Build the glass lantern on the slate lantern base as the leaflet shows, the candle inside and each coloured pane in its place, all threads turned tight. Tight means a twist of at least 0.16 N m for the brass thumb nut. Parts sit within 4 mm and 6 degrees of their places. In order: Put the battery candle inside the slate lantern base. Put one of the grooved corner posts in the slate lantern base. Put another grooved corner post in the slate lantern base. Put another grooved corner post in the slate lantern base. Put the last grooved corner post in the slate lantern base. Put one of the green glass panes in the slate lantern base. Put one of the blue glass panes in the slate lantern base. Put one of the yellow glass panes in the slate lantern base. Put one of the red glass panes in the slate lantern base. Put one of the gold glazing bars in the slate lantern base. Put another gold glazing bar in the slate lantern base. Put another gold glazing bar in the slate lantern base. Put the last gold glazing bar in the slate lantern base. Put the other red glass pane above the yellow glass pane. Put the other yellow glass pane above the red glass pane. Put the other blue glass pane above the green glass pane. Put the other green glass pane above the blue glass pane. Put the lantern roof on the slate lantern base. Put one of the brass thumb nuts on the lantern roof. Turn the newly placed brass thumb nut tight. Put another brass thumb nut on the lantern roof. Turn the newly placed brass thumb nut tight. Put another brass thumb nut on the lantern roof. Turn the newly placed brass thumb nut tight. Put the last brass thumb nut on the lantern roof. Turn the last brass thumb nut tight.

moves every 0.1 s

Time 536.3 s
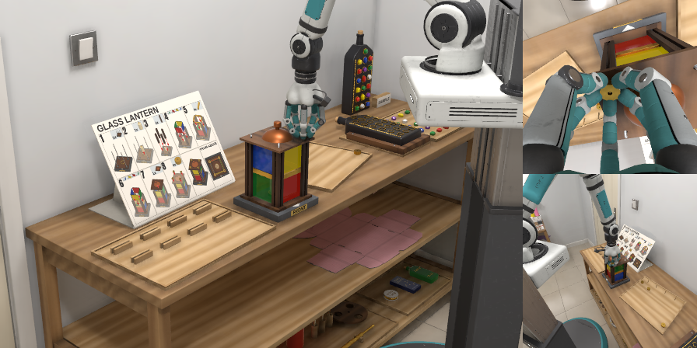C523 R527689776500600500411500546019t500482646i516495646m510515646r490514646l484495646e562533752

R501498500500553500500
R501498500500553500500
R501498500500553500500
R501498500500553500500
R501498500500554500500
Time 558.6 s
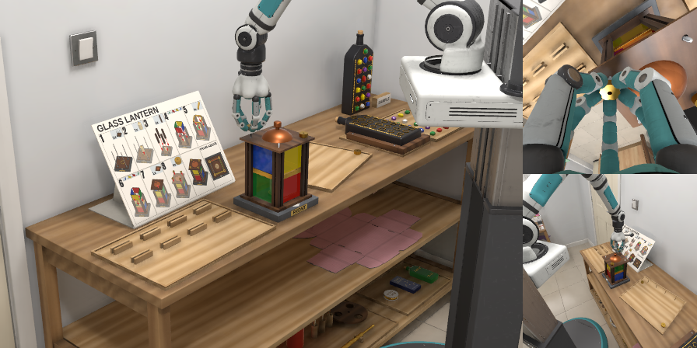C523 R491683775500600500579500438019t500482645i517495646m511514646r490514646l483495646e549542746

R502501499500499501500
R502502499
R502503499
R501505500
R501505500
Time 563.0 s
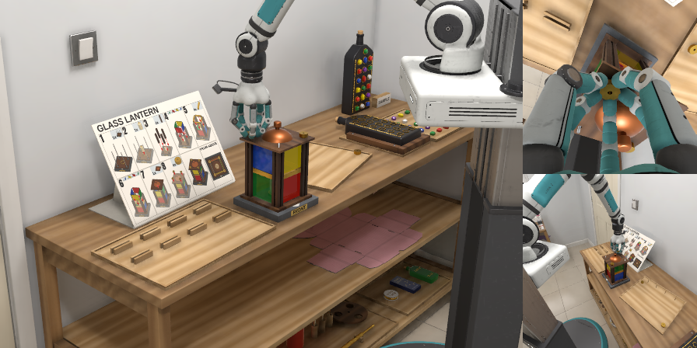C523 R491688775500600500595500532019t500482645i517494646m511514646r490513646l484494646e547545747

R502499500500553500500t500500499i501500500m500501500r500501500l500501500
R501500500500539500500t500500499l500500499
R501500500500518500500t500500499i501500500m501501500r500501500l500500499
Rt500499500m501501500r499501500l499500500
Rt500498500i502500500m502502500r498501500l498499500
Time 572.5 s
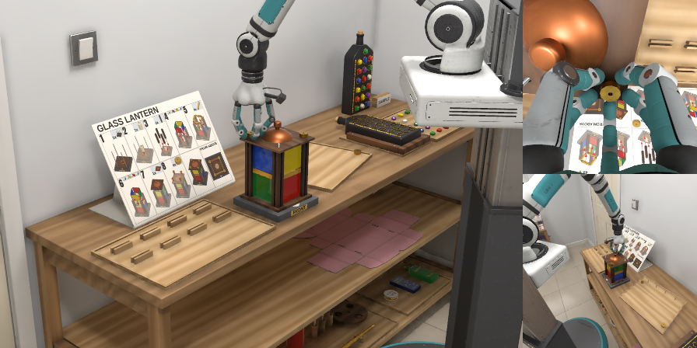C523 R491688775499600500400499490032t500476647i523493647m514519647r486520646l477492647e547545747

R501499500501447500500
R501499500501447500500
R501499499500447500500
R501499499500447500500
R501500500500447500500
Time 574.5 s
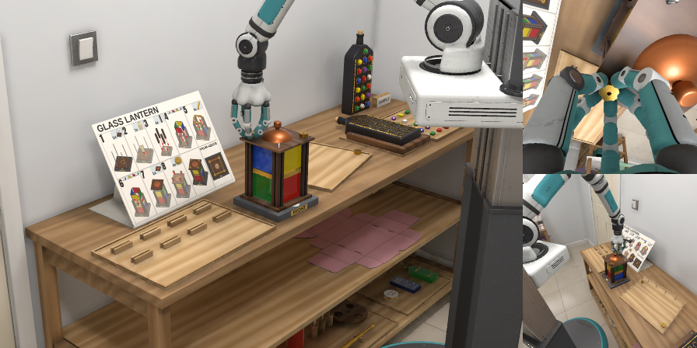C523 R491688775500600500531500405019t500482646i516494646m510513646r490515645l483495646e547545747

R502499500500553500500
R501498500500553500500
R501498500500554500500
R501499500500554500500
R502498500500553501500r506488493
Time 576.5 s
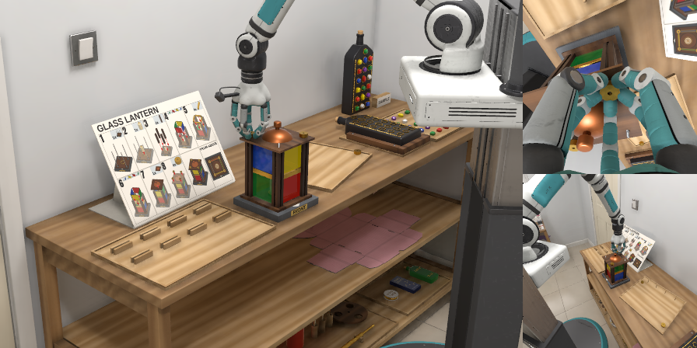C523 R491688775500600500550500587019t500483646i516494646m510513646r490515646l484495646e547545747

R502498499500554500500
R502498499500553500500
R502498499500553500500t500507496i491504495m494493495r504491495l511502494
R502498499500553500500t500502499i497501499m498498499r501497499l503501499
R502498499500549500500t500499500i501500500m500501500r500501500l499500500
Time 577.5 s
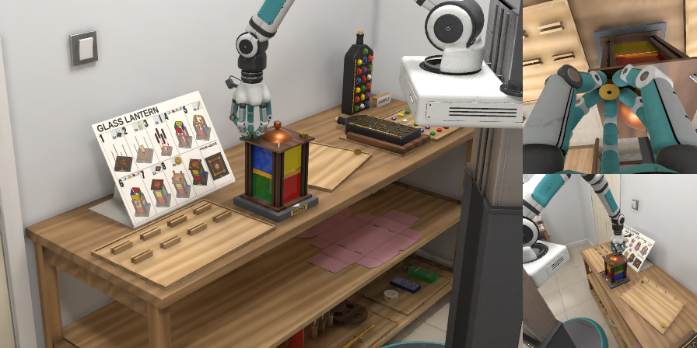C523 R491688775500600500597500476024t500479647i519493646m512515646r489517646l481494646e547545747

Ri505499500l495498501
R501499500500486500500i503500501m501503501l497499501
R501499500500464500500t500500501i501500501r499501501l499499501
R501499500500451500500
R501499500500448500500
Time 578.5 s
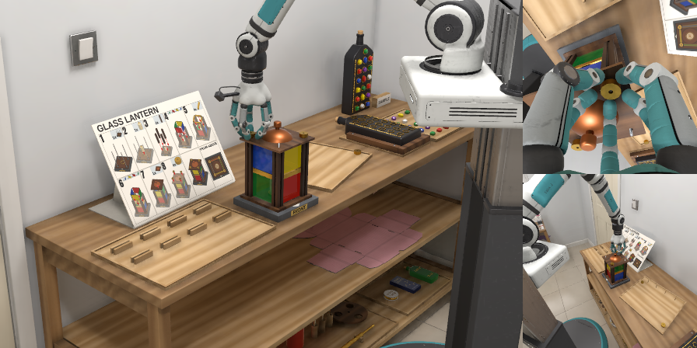C523 R491688775500600500536500593032t500476647i523493647m514520647r486520647l477492647e547545747

R501499500500447500500
R501499500500447500500
R501499500500446500500
R501499500500446500500
R501500500500447500500
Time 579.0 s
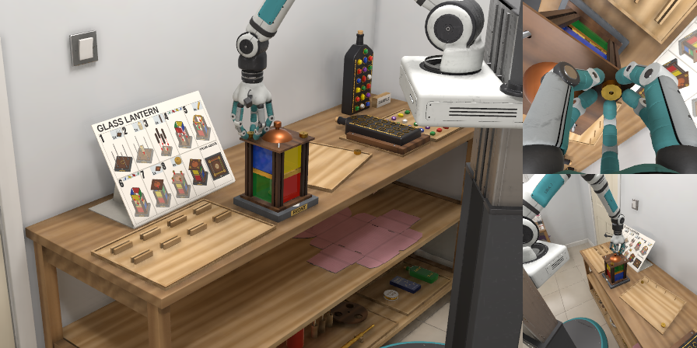C523 R491688775500600500441499581032t500476647i523493647m514520647r486520647l477492647e547545747

R500499500500447500500
R500499500500447500500
R501499500500447500500
R502499500500447500500
R501499500500447500500
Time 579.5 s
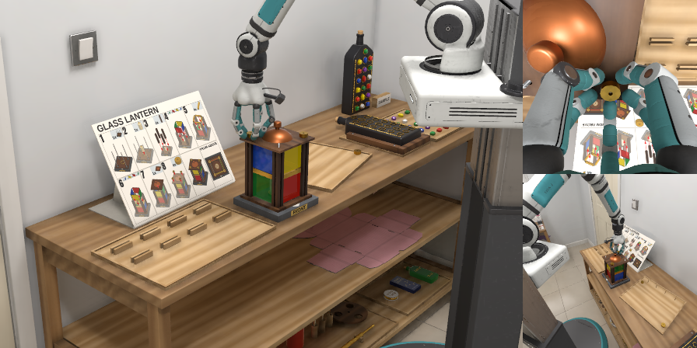C523 R491688775500600500400500494032t500476647i523493647m514520647r486520647l477492647e547545747

R501499499500447500500
R501499499501447500500
R501499500501447500500
R501499500500447500500
R501499500500447500500
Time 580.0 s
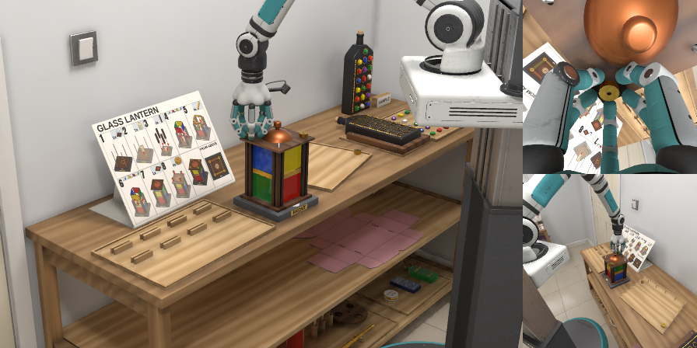C523 R491688775500600500450500413032t500476647i523493647m514520647r486520647l477492647e547545747

R501499500500447500500
R501499500500447500500
R501500500500447500500
R501500500500447500500t500504500i497501500m498497500r502497500l503501500
R501499500500447500500t500506500i495501500m497495500r503496500l505502500
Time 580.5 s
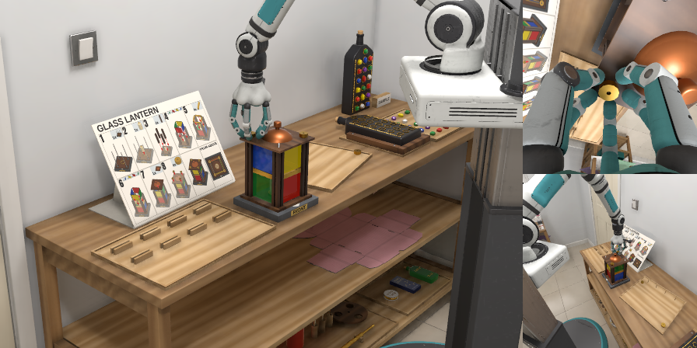C523 R491688775500600500546500411031t500477647i523493647m514519647r486519647l477492647e547545747

R501499500500453500500t500506500i495501500r503495500l505502500
R501499500500473500500t500505500i495501500m497495500r503495500l505502500
Rt500503499i498501499m498498499r501498499l502501499
Rt500507496i493502496m495494496r505494496l507502496
Rt500511493i489504493m492489492r508490492l512504492
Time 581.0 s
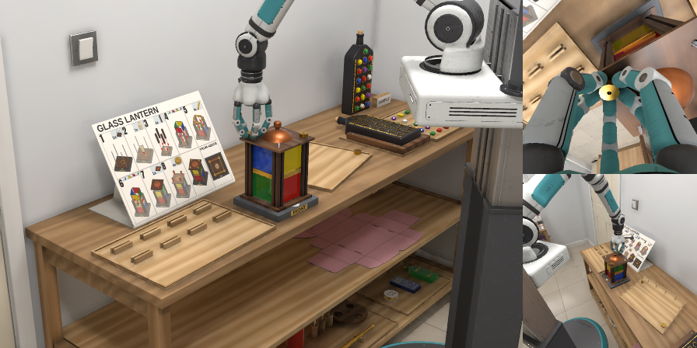C523 R491688775500600500579500439022t500481648i517494646m511515647r489515647l482494647e547545748

R502499499500507501500t500512493i488504492m492488491r509488491l514505491
R502498499500526501500i489504493r508489492l513505492
R502498499500544500500i489504494r507489493l512504493
R501498499500552500500m492490493r506489493
R501498499500554500500
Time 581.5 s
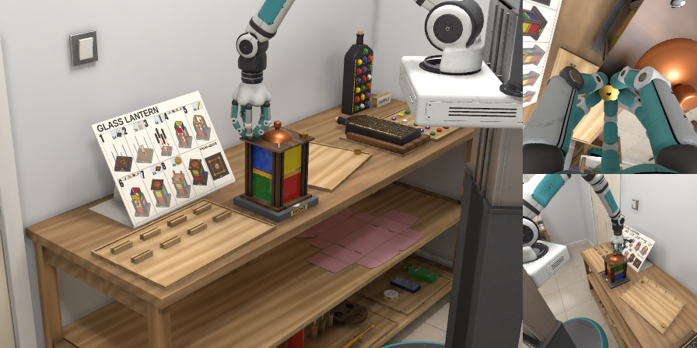C523 R491689775500600500536500407019t500482647i515493645m510513645r491514646l483495646e547545747

R501498500500554500500
R501498500500554500500i490506494r505488493l513502493
R501498500500553500500
R501498500500553500500
R502498500500553500500
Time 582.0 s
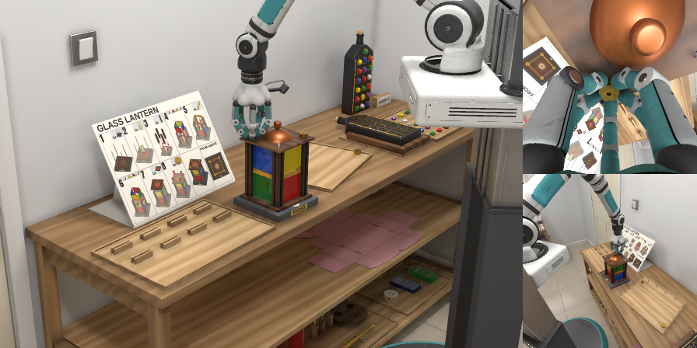C523 R491689775500600501440500420019t500482647i515494645m510514646r490515646l483495646e547545747

R502498500500553500500
R502498500500553500500
R502497500500553500500
R502497500500554501500
R502498500500554501500r505486492l513502493
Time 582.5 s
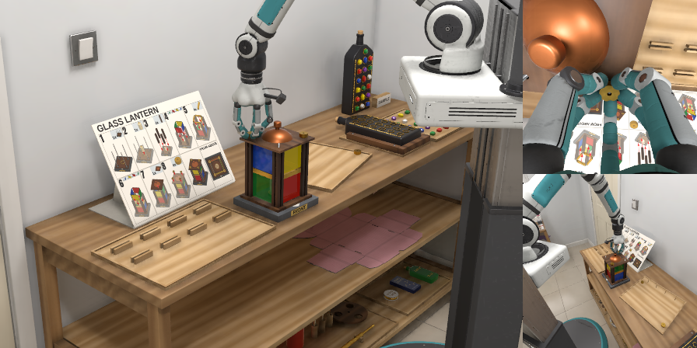C523 R491689774500600501400500496019t500482646i516495645m510514646r490515646l483495646e547545747

R502498500499553500500
R502497500499553500500
R502497500500553500500
R503498500500553500500
R503498500500553500500
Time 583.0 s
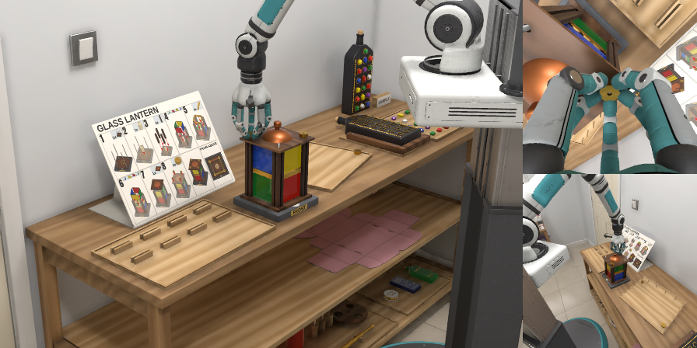C523 R491689775500600500451500587019t500482646i516495645m510514646r490514646l483494645e547545747

R503497500500553500500
R502497500500553500500
R503498499500554500500
R503497499500554500500
R502497499500553500500i490504494m493488492r505487493l512503493
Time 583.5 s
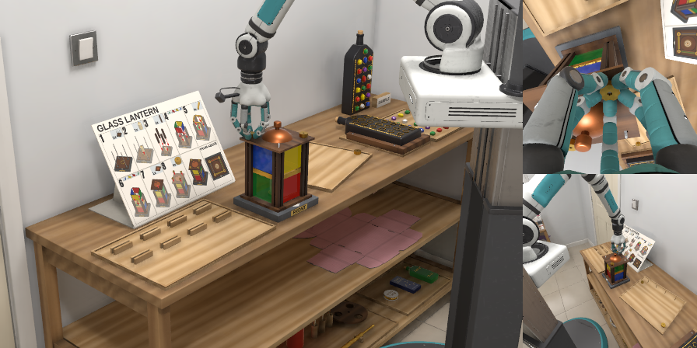C523 R491689775500600500547500588019t500482646i516495645m510514646r490514646l484494645e547545747

R502497499500553500500
R502497499500553500500
R502497499500553500500t500509495i492504495m494490494r504490494l509503495
R502497499500553500500t500504498i497502498m497496498r501496498l504501498
R502497499500552500500t500500499i500501500m500501500r500501500l499500500
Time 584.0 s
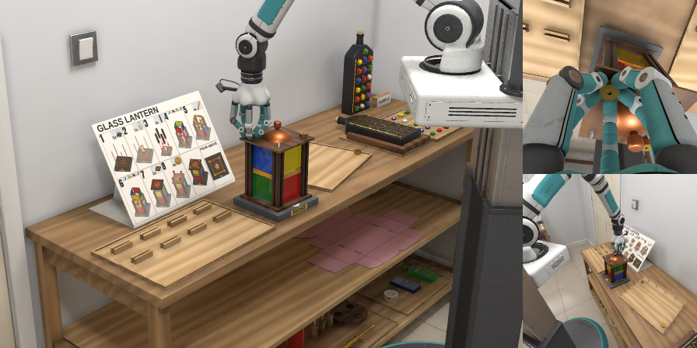C523 R491689775500600500600500509020t500481647i517494645m511514646r490514646l483494646e547545747

R502497499500536500500t500500499i501500500m500501500r499501500
R502498499500515500500t500500499m500501500
Rt500500499i501500500m501501500r499501500l500500499
R501499500t500498500i502500500m502503500r498502500l498499500
Rt500497500i503500499m502503500r498503500l496498500
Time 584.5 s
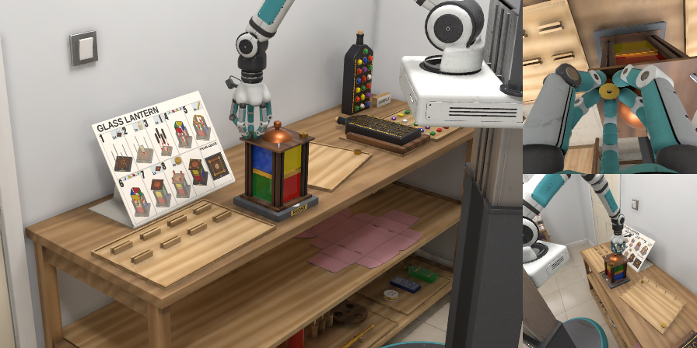C523 R491688775500600500597500476024t500479646i519493646m512516646r489516646l481494645e547545747

R501499500500498500500r498502500l497499500
R501499500500482500500i502500500m501502500
R501499500500461500500m501502500r499501500l499500500
R501499500500450500500i501499501r499501501l499500501
R501499500500447501500i501499501r499501501l499500501
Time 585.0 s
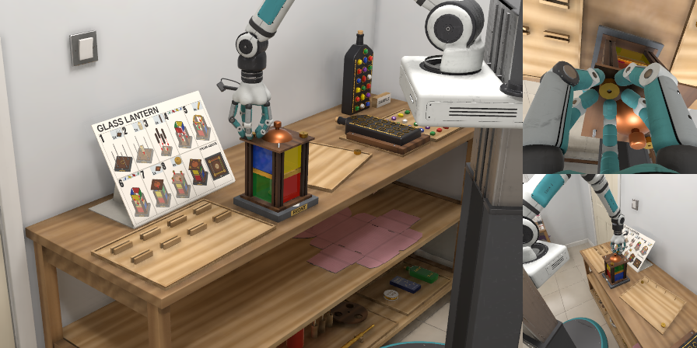C523 R491688775500600500599500515030t500476647i522493645m513519646r487518646l478493646e547545747

R501499500500447501500l499500501
R501499500500447500500
R501499500500447500500r500501500
R501499500500447500500
R501499500500447500500
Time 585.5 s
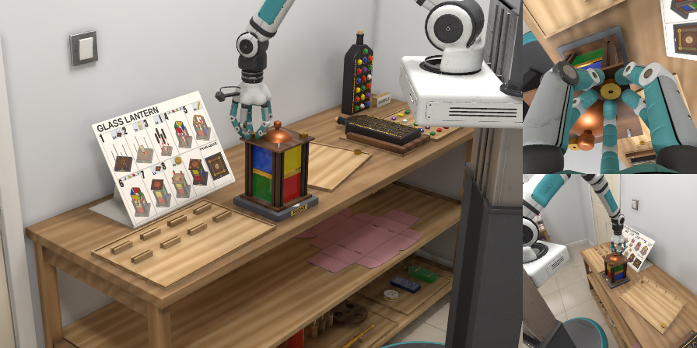C523 R491688775500600500542500591032t500476647i522492646m514519646r486519647l477492647e547545747

R501499500500447500500
R501499500500447500500
R501499500500447500500
R501499500500447500500
R501499500500447500500
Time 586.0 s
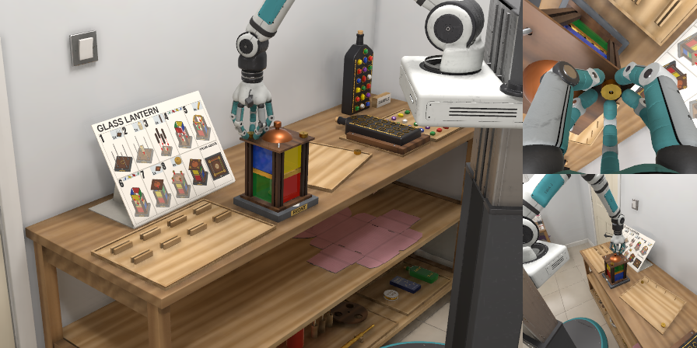C523 R491688775500600500438500579032t500476647i522492646m514519646r486520647l477493647e547545747

R501499500500446500500
R501499500500446500500
R501500499500447500500
R501500499500447500500
R501499500501447500500
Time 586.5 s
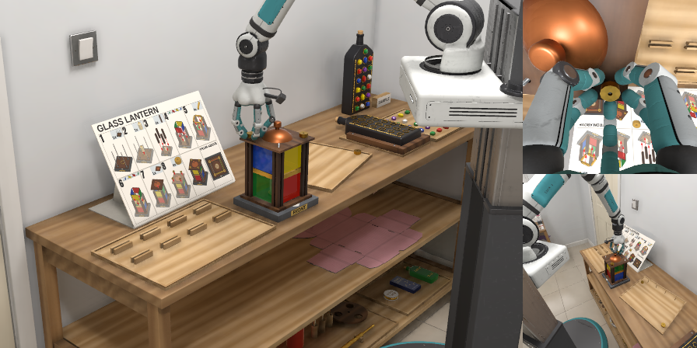C523 R491688774500600500400500500032t500476647i522492646m514519646r486520647l477493647e547545747

R501499500501447500500
R501499500500447500500
R501499500500447500500
R501499500500447500500
R501499500500447500500
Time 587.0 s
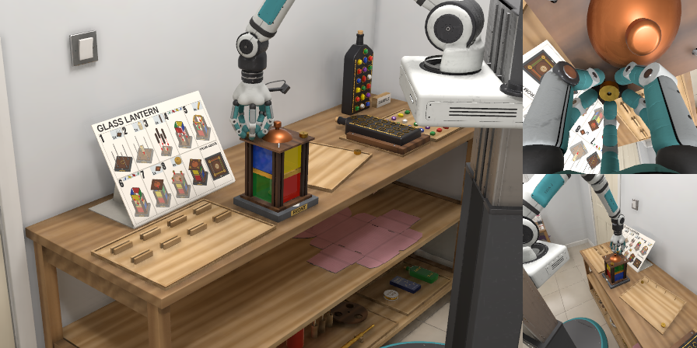C523 R491688775500600500454500411032t500476647i522492646m514519646r486520647l477493647e547545747

R501499500500447500500
R501499500500447500500i501500500
R501499499500447500500
R501499499500447500500t500503500i497501500m499498500r502497500l503501500
R501499500500447500500t500505500i496501500m498497500r503496500l505502500
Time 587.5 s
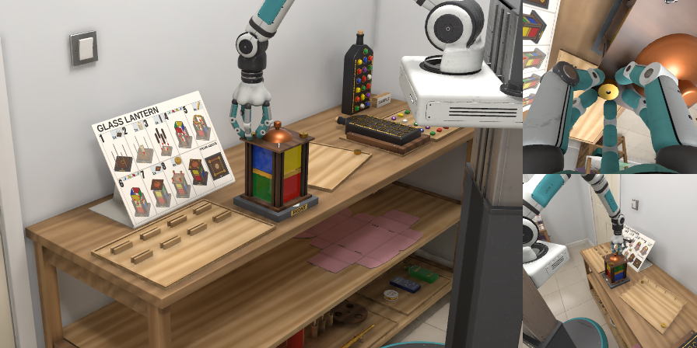C523 R491688774500600500549500413031t500477647i523493646m514519646r486519647l478493647e547545747

R501499500500457500500t500505500r503496500
R501499500500478500500t500505500i496502500m498497500r503495500l505502500
R501499500500494501500t500499500i496502501m498497501l501500500
Rt500499499i496501500m498497500
R502499500500500500500t500504498i497501498m498498498r502496497l506502497
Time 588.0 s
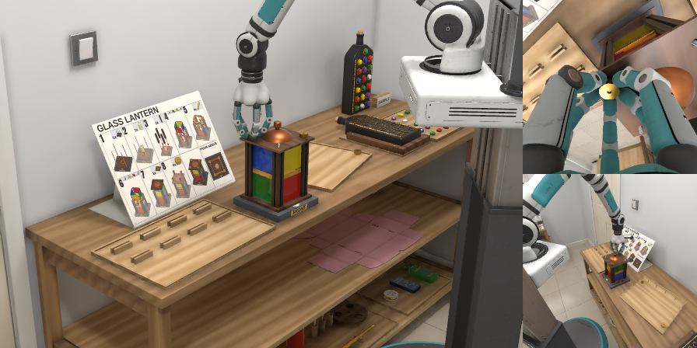C523 R491688775500600500579500439022t500479647i518494648m511515647r489514647l481493647e547545747

R501500500500509500500t500512495i488504492m493491493r508489492l515505492
R501500500500529500500t500515494i484505490m491488491r511486490l520507489
R501499500500544500500l518506490
R502499500500549500500t500513493i484505490m490487491r510485489l519506489
R502499500500550500500t500514492i482505489m488486489r511482488l520506488
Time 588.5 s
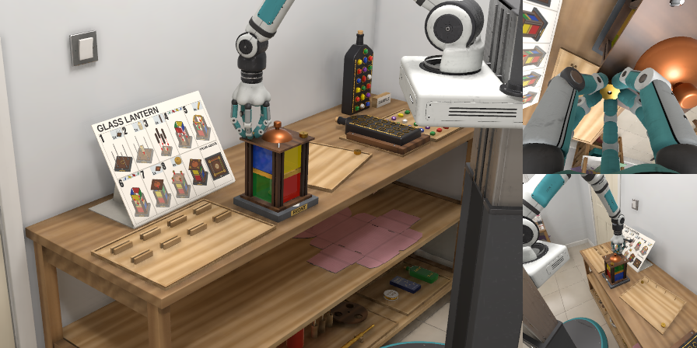C523 R491688775500600500535500406018t500483646i516495646m511514645r491514646l483495646e547545747

R502498499500550500500t500516491i480506487m487484488r513480486l523507486
R502498499500550500500t500516491i479506487m486483487r513480485l524507485
R502499500500550500500t500517490
R502498500499550500500m486484487
R502498500499550500500
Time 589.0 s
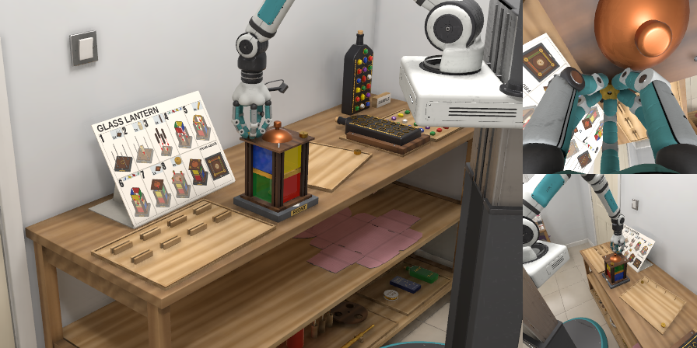C523 R491688775499600500445500416018t500483646i516496646m510514645r491514646l483494646e547545747

R502498500500550500500
R502498499500550500500
R502498499500550500500
R502498500500550500500i480505487l523509485
R502498500499550500500
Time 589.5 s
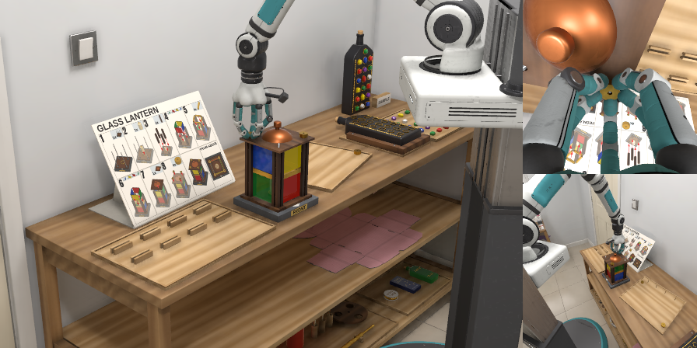C523 R491688775500600501400500495018t500484646i516496646m511514645r491514646l484495646e547545747

R502498499499550500500
R502498499500550500500
R502498499500550500500
R502498500500550500500m484485487l523507485
R502498500500550500500
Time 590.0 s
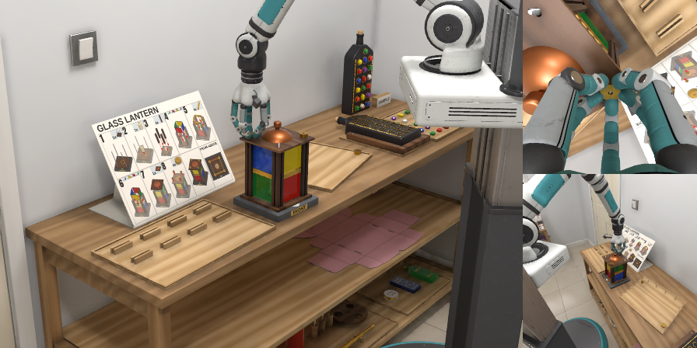C523 R491688775500600500436500577018t500484646i516495646m512513646r493515646l484496646e547545747

R501498499500550500500i479507487m483486487r511478484l522506486
R501498499500550501500
R501498500500541501500t501516490i480508487m482486487l522504486
R501498500500521500500t501517490m482485486r509477485
R501498500500506500500
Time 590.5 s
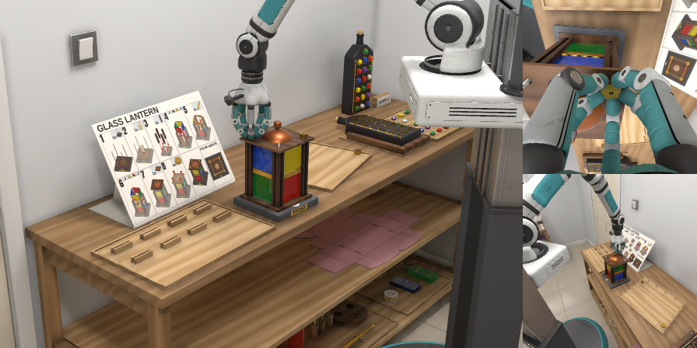C523 R491688775500600500505500600018t500483646i517494646m510515646r494515646l485497646e547545747

Rt501517490i480510487m484483486r507476486l521502487
hold
Rt501517489i480511486m486483486r506476485
hold
R501497500500501500500
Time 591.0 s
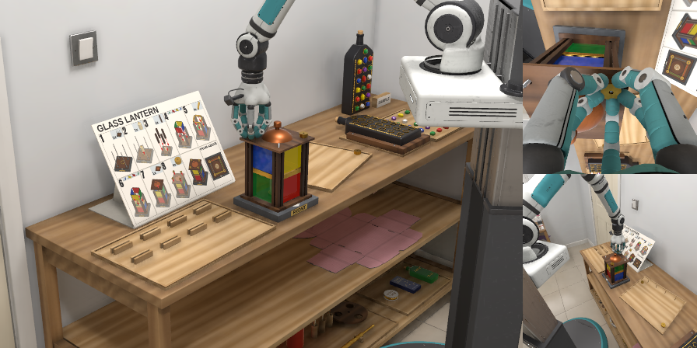C523 R491688775500600500505500600018t500483646i517494646m509515645r494515646l485497646e547545747

Rt501517490i480512487m487482487r506476485l521502487
Rt501517490i480512486
Rt501517490
Rt501517490i480513486
R500497499500503500500t501517489m488482486r505476485
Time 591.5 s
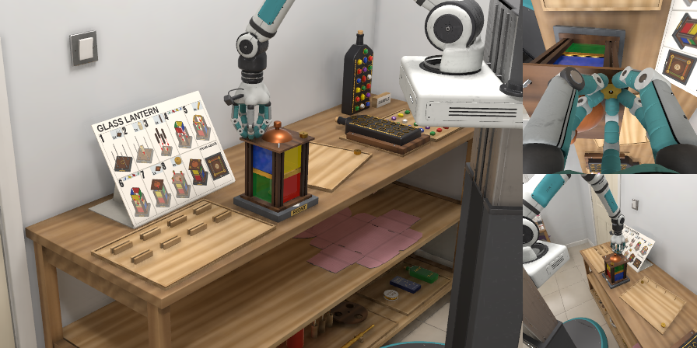C523 R491688775500600500506500600018t500483646i517495646m509515645r494515646l485496646e547545747

R500497499500518500500t502518489
R501497500500534500500t502517489m488481486r505475485
R501497500500528500500t502517489i480513485
R501497500500512500500t502518489i481513486m489481487
Rt502518489i480514486
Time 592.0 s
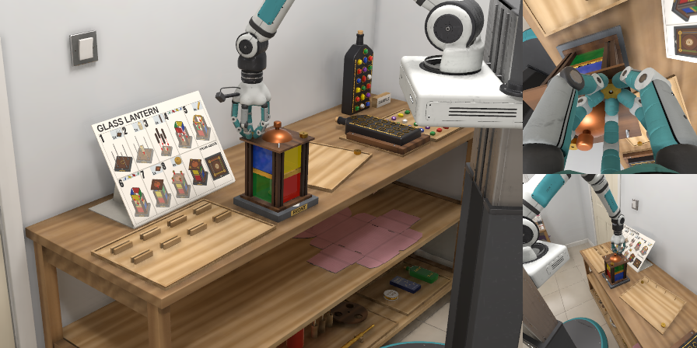C523 R491688775500600500539500592018t500483646i517495646m510515645r493514646l485496646e547545747

Rt502518489i481514486r505475485
R501497500500503500500t502518489
R501497500500518500500t502518489
R500497500500534500500t502518489r504475485
R500497500500528500500t502518489l520503488
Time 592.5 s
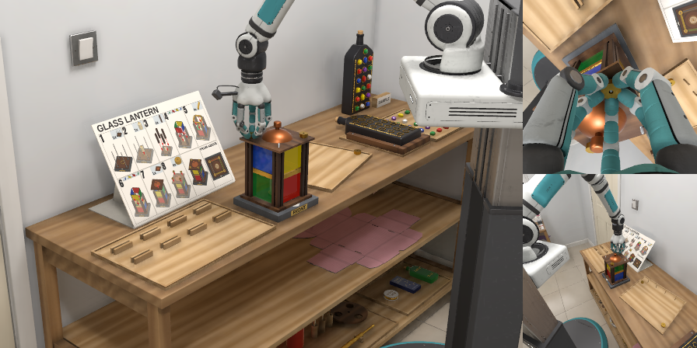C523 R491688774500600500565500576018t500483646i517495646m510514646r493514646l485496646e547545747

Rt502518489i481515486
R501497500501503501500t502518489
Rt502518489
R501497500500501500500t502518489l520502488
Rt503518489
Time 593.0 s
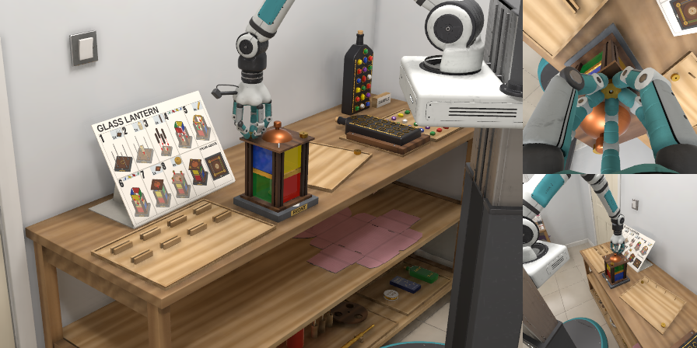C523 R491688774500600500568500573018t500483646i518495646m511514646r493514646l485496646e547545747

Rt503518489i482516486r503475485
Rt502515491i483511489m490485490r505480488l516501491
Rt501506497i494505496m496494496r502492496l506501497
Rt500499500i500500501m500501500r499500500l499500500
R501496501i501500500r499500500
R501496501m500501500r499500500
R501496500t500500499i501501499l500500499
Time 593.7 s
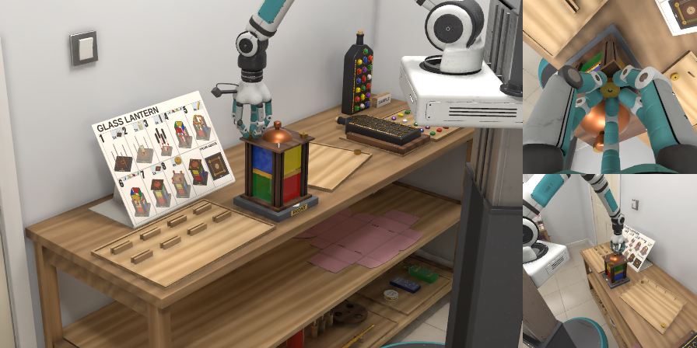C523 R491687775500600500569500573022t500480647i519494647m511516646r492516647l483496647e548544747

R501496499t500498499i502500499m502502500r499501499l499499499
Rt500496499i504499500m503503500r497503499l497498499
Rt500497500m502502500
Rt500498500m501502500r496503500l496498500
Rt500499501i501499500r497502501l497498501
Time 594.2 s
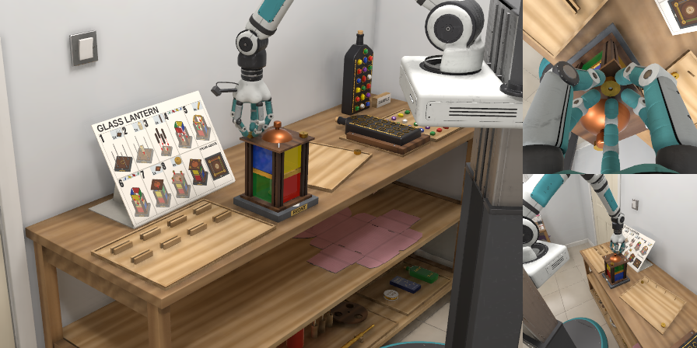C523 R491687774500600500569500573029t500477646i523493647m514518646r489519646l480494645e548544747

Rr497501501l497499501
Rm500501501l498499501
R502500500
hold
hold
hold
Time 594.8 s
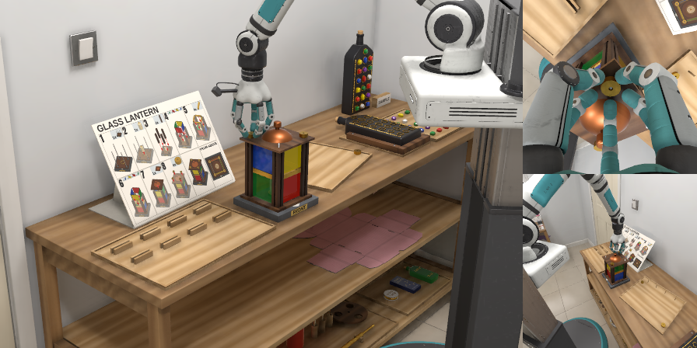C523 R491687774500600500569500573032t500476647i523493647m514520647r486520647l477493646e548544747

R501491500
R501482500
R501480501
R502483505500501500500t500499500i501500500m501501500r499501500l499500500
R505490514500503500500
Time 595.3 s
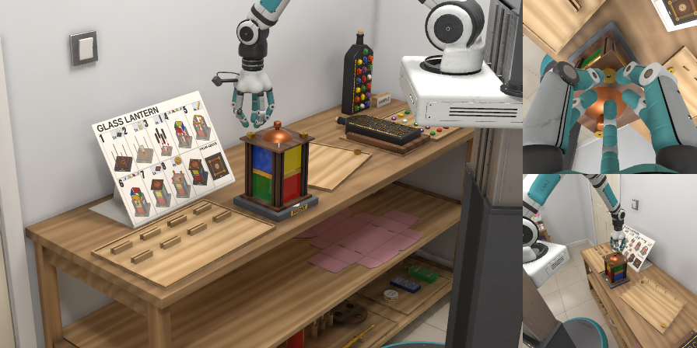C523 R492679776500600500570500572033t500476647i523493647m514520647r486520647l477493647e551540746

R508495525500505500500
R511500536500506500500
R513503545500508500500
R515508549500509500500
R516514550500509500500
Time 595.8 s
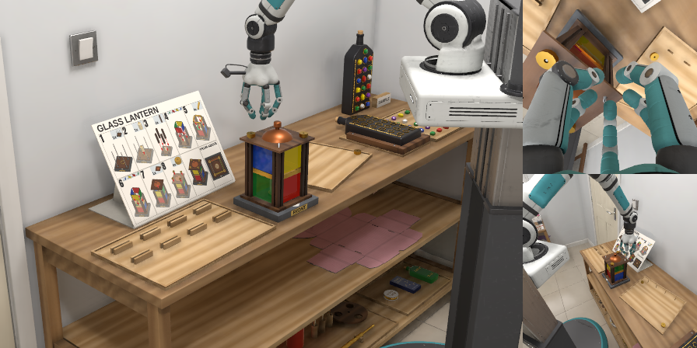C523 R497682798500600500579500562034t500475647i524493647m515520647r485521647l476493647e554543756

R515520548500509500500
R514524545501509500500
R513530541501508500500
R511536537501507500500
R510542531501506500500
